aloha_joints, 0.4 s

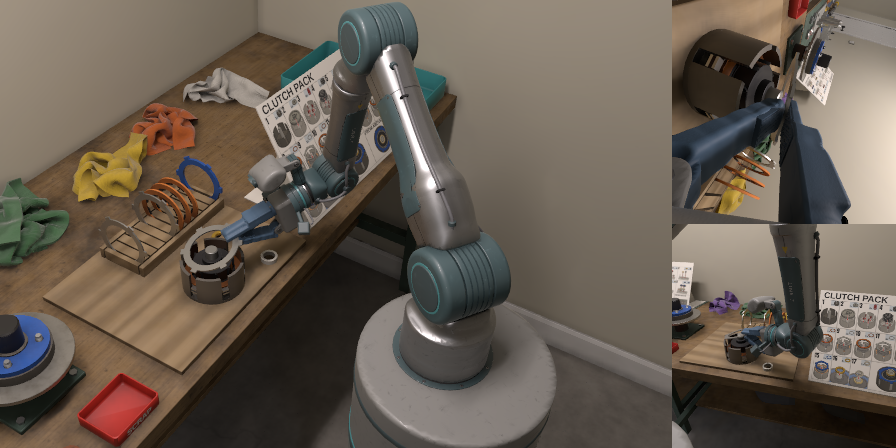R joints 18 45 123 82 74 -77, 500 96 123, 23 93 -29, 7 28 96, 2. Torso joints 167. Base. Camera -407 745 1108, 52 -55 -65, -69 -72 5
[0.314, 0.779, 2.144, 1.432, 1.297, -1.344, 0.03, 0.167, 0.000, 0.000, 0.000]

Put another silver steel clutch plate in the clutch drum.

[0.313, 0.829, 2.132, 1.452, 1.293, -1.383, 0.19, 0.167, 0.000, 0.000, 0.000]
